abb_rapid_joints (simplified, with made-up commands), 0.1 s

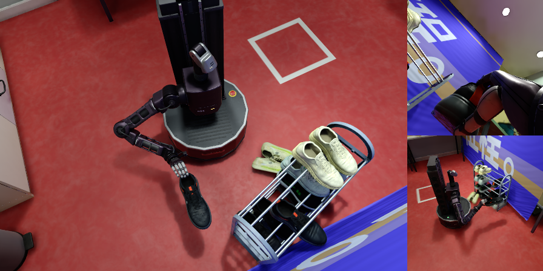R joints 20 69 -58 130 -91 -55 125, 449 -161 433, 95 28 -12, 7 17 98, 75, tips 15 -15 102, 17 77 105, 3 70 106, -10 71 103, -23 71 92. Torso joints 49. Base. Camera 874 -60 1743, -43 1 -90, 17 98 -7
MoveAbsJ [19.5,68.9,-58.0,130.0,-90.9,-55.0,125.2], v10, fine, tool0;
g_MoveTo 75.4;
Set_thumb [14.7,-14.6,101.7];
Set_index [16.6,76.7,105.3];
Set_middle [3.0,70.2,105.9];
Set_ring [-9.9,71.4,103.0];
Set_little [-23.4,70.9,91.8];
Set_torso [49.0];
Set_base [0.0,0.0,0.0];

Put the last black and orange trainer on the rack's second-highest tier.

MoveAbsJ [19.6,68.6,-58.0,129.8,-91.7,-55.3,125.3], v200, fine, tool0;
g_MoveTo 60.4;
Set_thumb [11.7,16.4,104.7];
Set_index [15.9,57.4,105.1];
Set_middle [4.8,61.0,104.5];
Set_ring [-9.6,67.4,102.8];
Set_base [21.7,-27.9,1.4];
